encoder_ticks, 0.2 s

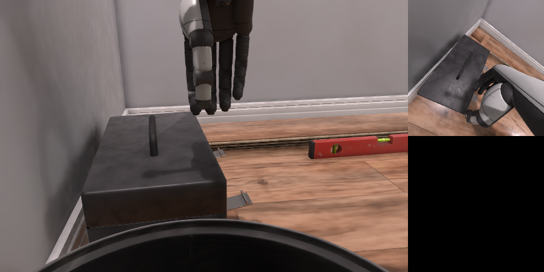R joints -12 50 101 -42 26 85, 625 106 287, -22 28 -93, 64 -68 -35, 60, tips 21 24 177, 30 106 178, 6 106 178, -18 106 173, -39 112 155. Torso joints 131. Camera 292 492 405, 62 -72 -33, -77 -64 -3
1913,2618,3195,1570,2348,3014,60,21,24,177,30,106,178,6,106,178,-18,106,173,-39,112,155,131

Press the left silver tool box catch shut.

1945,2629,3188,1682,2371,2958,55,21,28,177,30,104,178,6,105,178,-18,106,173,-39,111,155,131
